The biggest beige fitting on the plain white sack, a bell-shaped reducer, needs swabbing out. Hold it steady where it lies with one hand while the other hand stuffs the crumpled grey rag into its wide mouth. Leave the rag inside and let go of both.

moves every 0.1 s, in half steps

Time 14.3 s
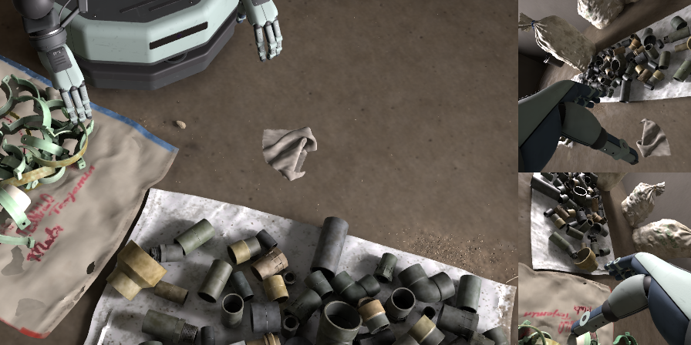C559 R437810472499600501549501413081t513490603i518589604m503590605r489590602e429695502 L520789495500600499450501587081t513510603i518411604m503411605r489410602e526692560

R500498500
R502502488500498498500 L506508501498500502500
R505508465497496494500 L517522504497500505500
R510514440494492489500 L531542504495500509500
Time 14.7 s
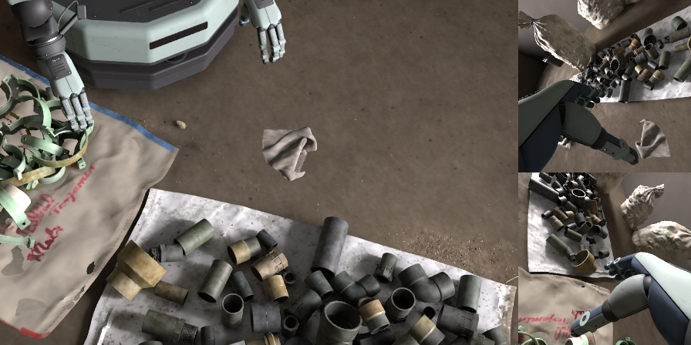C559 R438811466502600500551499414081t513490603i518589604m503590605r489590602e428697500 L522793495498600498450501587081t513510603i518411604m503411605r489410602e528693560

R512518417494490485500 L543560504494500513500
R515522405494488485500 L551570503492500515500
R516522401492486483500 L553576505490500516500
R518522396491486481500 L557580504490500516500
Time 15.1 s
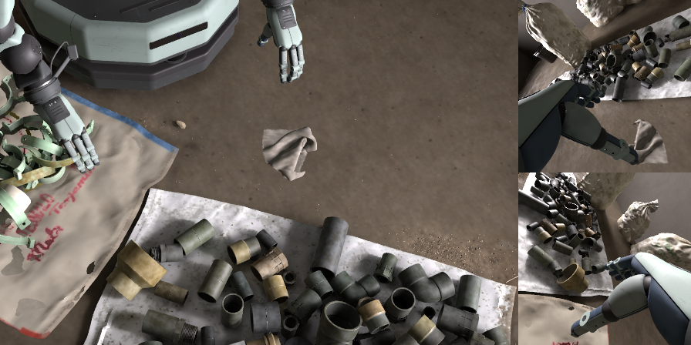C559 R442817446515599496558488420081t513490603i518589604m503590605r489590602e418707488 L533808495487599492450500587081t513510603i518411604m503411605r489410602e543703558

R516522397491488481500 L557578504490500516500
R515522395491488481500 L557578504490500518500
R515524395493486481500 L555578506490500518500
R516522399493486483500 L553576505492500515500
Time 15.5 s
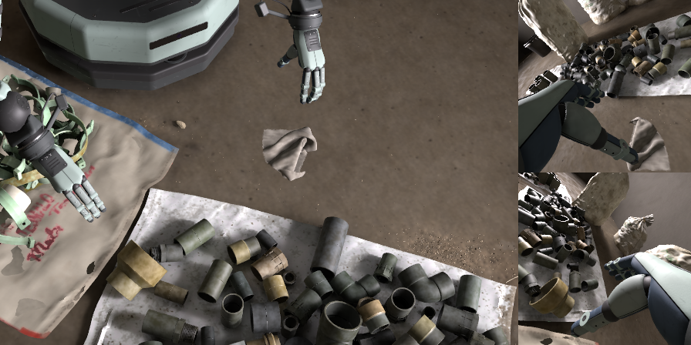C559 R446822423529596494564476427081t513490603i518589604m503590605r489590602e411724479 L545826496475596486450500587081t513510603i518411604m503411605r489410602e560720561

R514520403492488483500 L549570503492500513500
R513516419492492485500 L541556502492500511500
R508512442494494489500 L531540504495500509500
R505504465495496493500 L519524503497500507500
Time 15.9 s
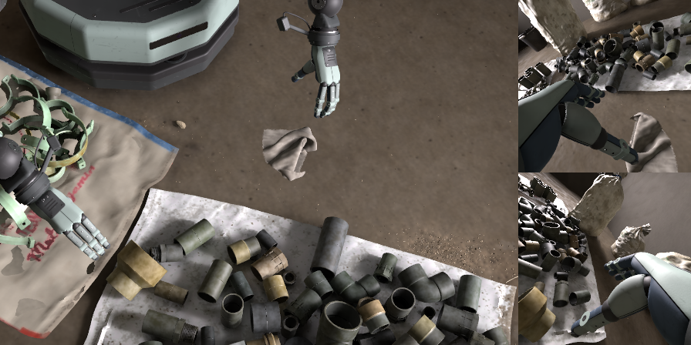C559 R449826408538592492566467432081t513490603i518589604m503590605r489590602e407744474 L552837496468593482451500587081t513510603i518411604m503411605r489410602e568733564

R502500486
L502500500
hold
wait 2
L498498500
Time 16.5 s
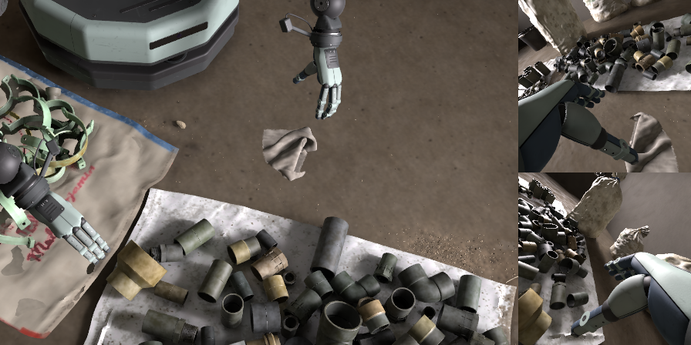C559 R449826406539592492566466432081t513490603i518589604m503590605r489590602e407746474 L553837496467593482451500587081t513510603i518411604m503411605r489410602e568735564

R500496502
hold
hold
hold
R500502502 L500502500
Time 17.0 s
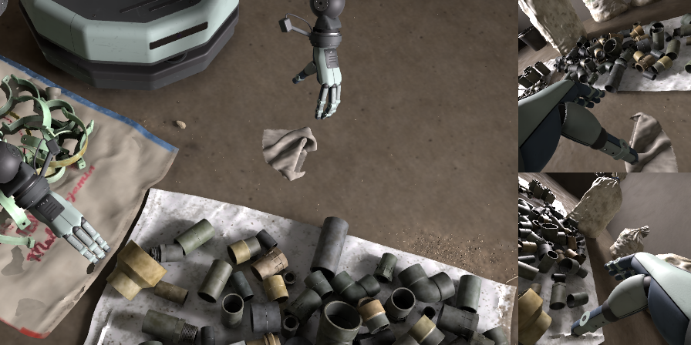C559 R449826407539592491566466432081t513490603i518589604m503590605r489590602e407746474 L553837496467593482451500587081t513510603i518411604m503411605r489410602e568735564

R500514502e504520499 L500514500e503520504
R500530500e504536499 L500530502e503536504
R500542500e500548500 L500544502e502546500
R502546500e500552500 L500546500e499548494
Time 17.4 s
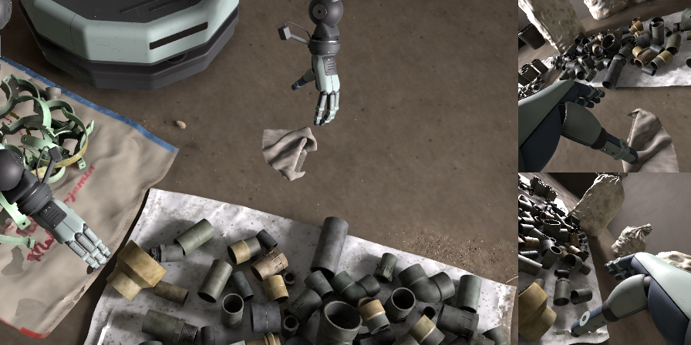C559 R449832407539592492566466432081t513490603i518589604m503590605r489590602e407752474 L553843496467593482451500587081t513510603i518411604m503411605r489410602e569741564

R500548502e500552500 L498548500e499548494
R500538502e500542500 L500538500e500542498
R498534500e500540500 L500534500e500540500
R500536500e502542500 L500538502e500540500
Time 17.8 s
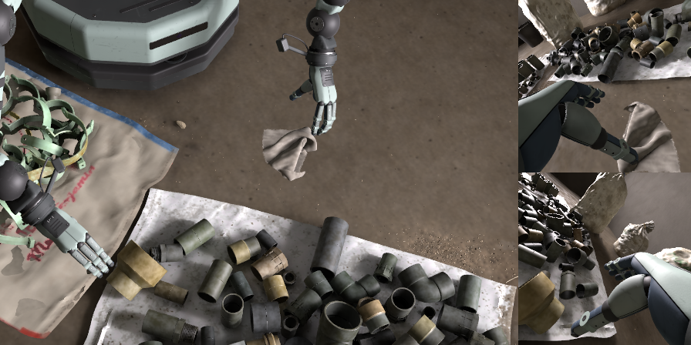C559 R449842406539592491565466432081t513490603i518589604m503590605r489590602e407762474 L553854496467593482451500587081t513510603i518411604m503411605r489410602e569750564

R500538502e502542500 L500540502e500542498
R500534502e500540500 L500536500e500538498
R500532500e500538500 L500532500e500536500
R500532500e500538500 L500534500e500536500
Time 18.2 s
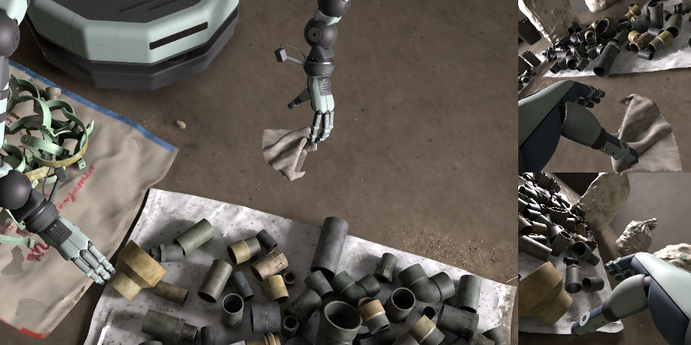C559 R449850407539592492566466432081t513490603i518589604m503590605r489590602e407770474 L553862496467593482451500587081t513510603i518411604m503411605r489410602e569759564

R500524500e500530500 L500526500e500530502
R500514502e500518500 L500514500e498518502
Le498506500
hold
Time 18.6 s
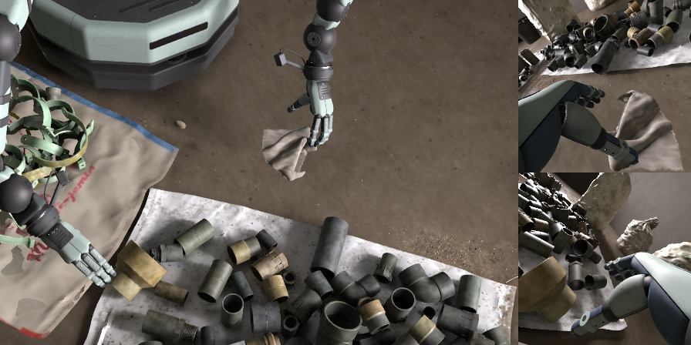C559 R449853407539592491565466432081t513490603i518589604m503590605r489590602e407774474 L553865496467593482451500587081t513510603i518411604m503411605r489410602e568763564

hold
hold
R506518499 L494520501
R516538498 L488538500
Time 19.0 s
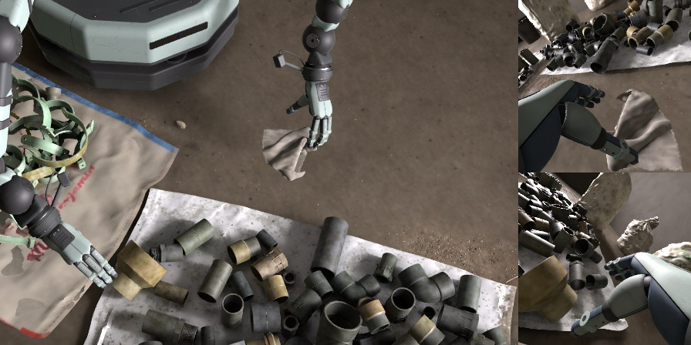C559 R450854407539592491566466433081t513490603i518589604m503590605r489590602e407775474 L552866496467593482451500587081t513510603i518411604m503411605r489410602e568764564

R522556497502500500500 L488548500
R526558496 L492544497
R522552497 L494540499
R518540497 L496538501
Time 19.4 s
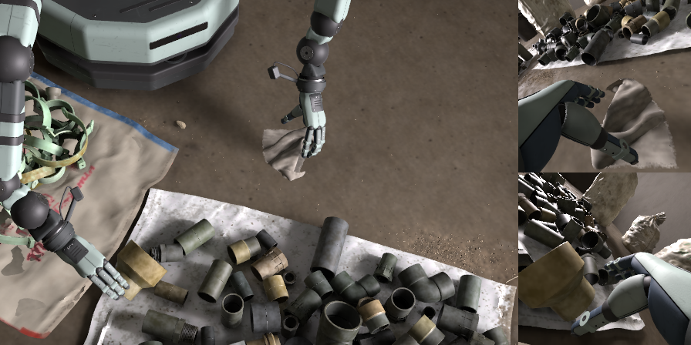C559 R455867406539592493566467432081t513490603i518589604m503590605r489590602e410788474 L550877496467593482451500587081t513510603i518411604m503411605r489410602e567772560

R514532498 L498534498
R514530498 L498532498
R514530498 L500518500
R514530498
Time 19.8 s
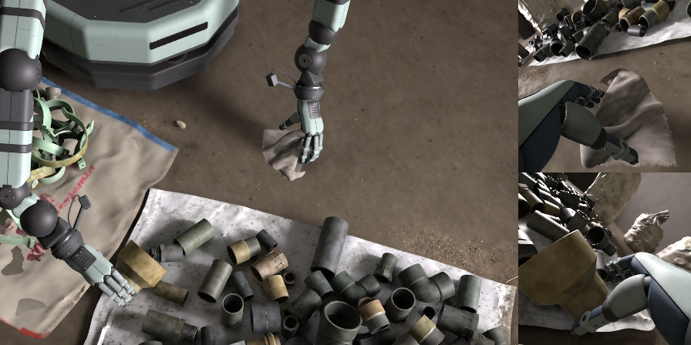C559 R458875405539592493566467432081t513490603i518589604m503590605r489590602e411799476 L550882496467593482451500587081t513510603i518411604m503411605r489410602e566777558

R514528498
R510524499
R502514500
hold
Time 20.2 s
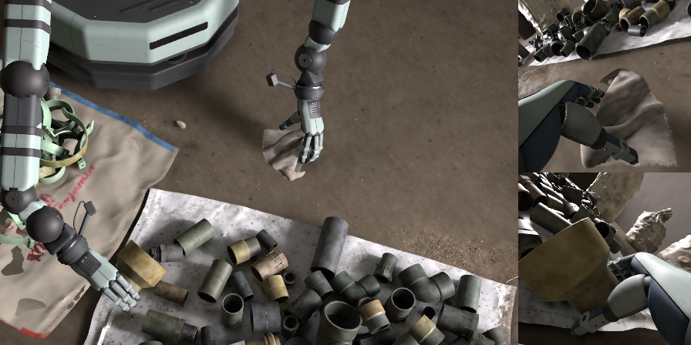C559 R460879405539592493566467432081t513490603i518589604m503590605r489590602e412813482 L550882496467593482451500587081t513510603i518411604m503411605r489410602e566777558

hold
R500498502
hold
hold
L500500500
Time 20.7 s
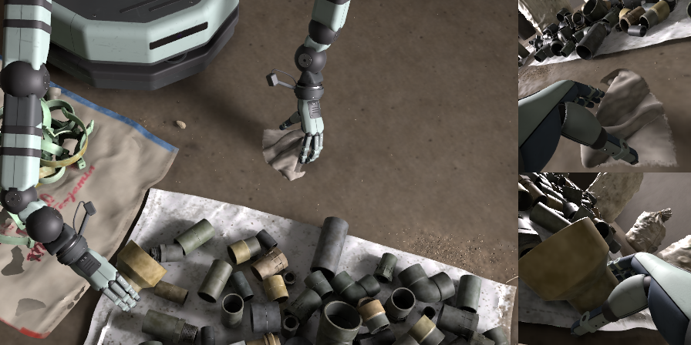C559 R460879405539592492565467432081t513490603i518589604m503590605r489590602e412813482 L550882496467593482451500587081t513510603i518411604m503411605r489410602e566777558

L500504500
L500508500
L498510500
L498510500
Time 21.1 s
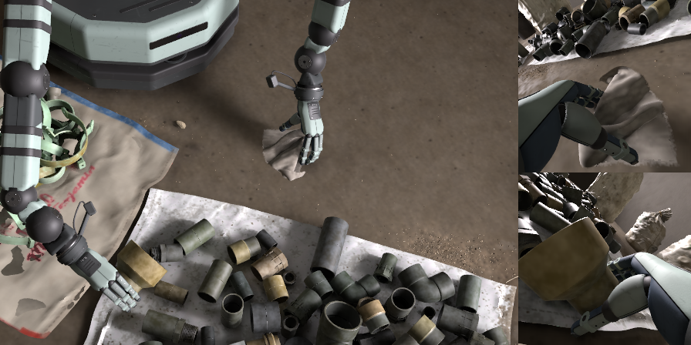C559 R460879405539592492565467432081t513490603i518589604m503590605r489590602e412813482 L550883496467593482451500587081t513510603i518411604m503411605r490410602e566778557

L500498500
hold
hold
hold
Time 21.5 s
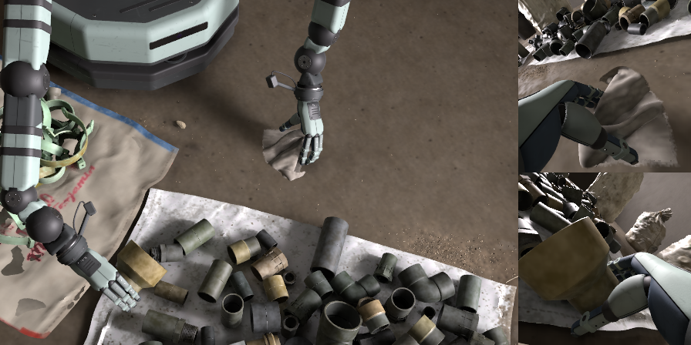C559 R460879405539592493565467432081t513490603i518589604m503590605r489590602e412813482 L550883496467593482451500587081t513510603i518411604m503411605r490410602e566778557

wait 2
Rt500501500i500499500m500499500r500499500 Lt500499500i500501500m500501500r500501500
Rt500504501i500496501m500495500r500496500 L500496500t500496501i500504501m500504500r500505500
R500498502t500504501i500495501r500495500 Li500505501m500505500r500505500
Rt500506501i500493501m500495500r500495500 Lt500494501i500507501m500505500r500505500
Rt500507500i500494500m500495500r500495500 L500498502t500493500i500506500m500505500r500505500
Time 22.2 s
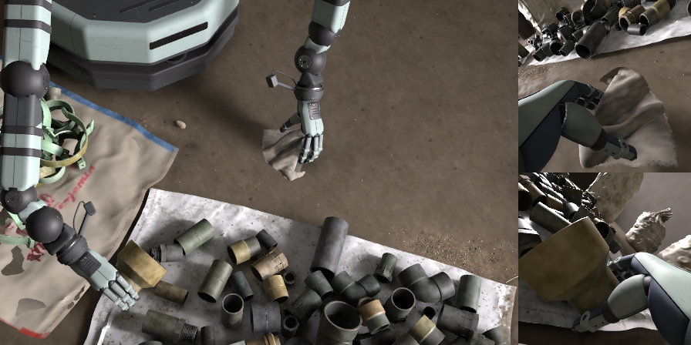C559 R460879405539592492565467432077t513494604i518583605m503585605r490585602e412813482 L550883496467593482451500587077t513506604i518417605m503415605r490415602e566778557

Rt500506500i500495500m500495500r500495500 Lt500494500i500505500m500505500r500505500
Rt500505500i500496500m500495500r500495500 Lt500495500i500504500m500505500r500505500
Rt500506500i500495500m500495500r500495500 Lt500494500i500505500m500505500r500505500
Rt500506500i500500499m500495500r500495500 Lt500494500m500505500r500505500
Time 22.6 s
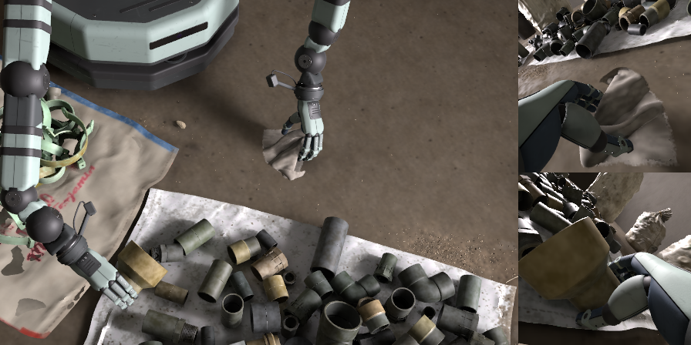C559 R460879405539592492565467432065t513500604i518578605m503579605r490579602e412813482 L550883496467593482451500587064t513499604i518423605m504421605r490421602e566778558

Rt500501500i500501500m500495500r500495500 Lt500495500i500504500m500505500r500505500
Rt500506501i500496501m500499500r500495500 Lt500495500i500505500m500505500r500505500
Rt501518500i500489501m500495500 Lt500495500m500505500r500505500
Rt501529497i500484500m500492499 Lt500495500i500505500m500505500r500505500
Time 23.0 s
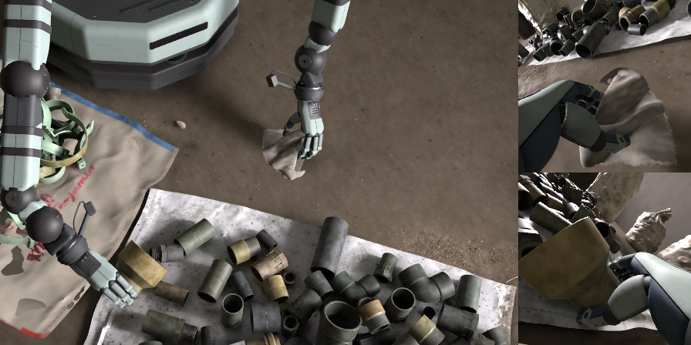C559 R460879405539592493566467432063t513502605i518577606m503578605r490573602e412813482 L550883496467593482451500587051t513492604i518429605m504427605r490428602e566778558

R498498498t502531496i499482499m500491499 Lt500496500i500505500m500505500r500505500
R488498490498502502500m500490499 Lt500496500i500505500m500505500r500505500
R482496484500502500500i499481499m500489499r500499500 Lt500496500i500505500m500505500r500505500
R485494492507500495500 Lt500496500i500505500m500505500r500505500
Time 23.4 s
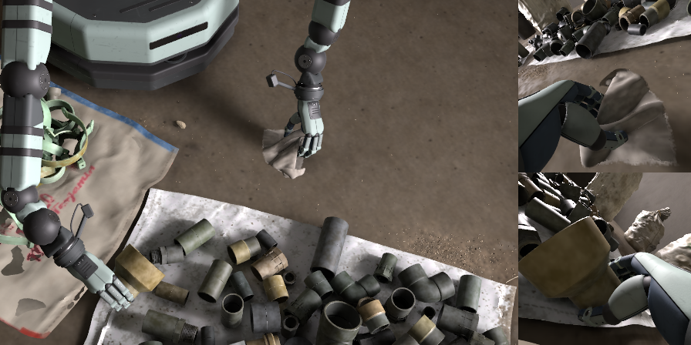C559 R458879403539592492565467432061t513505605i517578605m503578605r490572602e412814483 L550883496467593482451500587041t513487604i517435605m504433605r490434602e566778558

R493496505512498488500 Lt500496500i500505500m500505500r500505500
R498492512514500486500 Lt500496500i500505500m500505500r500505500
R498492516516500486500 Lt500496500i500505500m500505500r500505500
R496490517516500486500 Lt500496500i500505500m500505500r500505500
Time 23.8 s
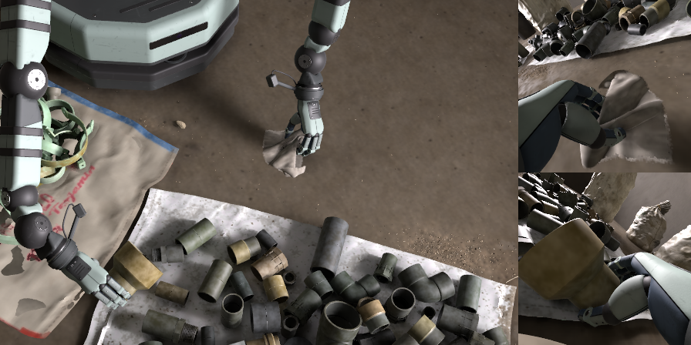C559 R457878405547588502563468429061t513505605i517578605m503578605r490571602e411815483 L550883496467593482451500587030t513483604i517441605m504440605r490440602e566778558

R497492519516500486500 Lt500496500i500506500m500505500r500505500
R499496518512500488500 Lt500496500i500506500m500505500r500505500
R501500518511500490500 Lt500496500i500506500m500505500r500505500
R501502520509500491500 Lt500495500i500506500m500505500r500505500
